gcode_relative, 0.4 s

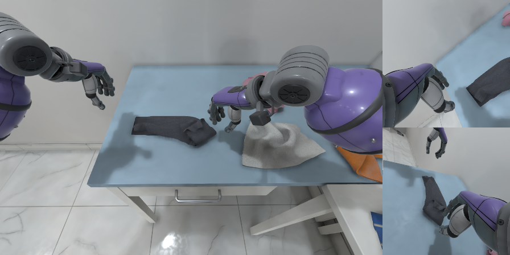R 457 -85 922, 0 0 -100, 74 67 0, 25, tips 15 27 124, 21 67 126, 4 67 125, -13 67 122. L 526 244 953, 0 0 -100, -100 9 0, 40, tips 15 -19 124, 21 -74 126, 4 -75 125, -13 -75 121. Base. Head 0 52. Camera 175 0 1263, 62 0 -78, 0 -100 0

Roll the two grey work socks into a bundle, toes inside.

T1 G91 G1 X7.2 Y13.9 Z-3.9 A0.6 B-1.1 C-1.3 S54.4
T1 M100 (thumb) -0.1 -16.0 0.1
T1 M100 (index) 0.1 15.5 0.0
T1 M100 (middle) 0.1 14.7 -0.1
T1 M100 (ring) 0.0 14.5 0.0
T2 G91 G1 X0.0 Y0.0 Z0.0 A0.0 B0.0 C0.0 S40.4
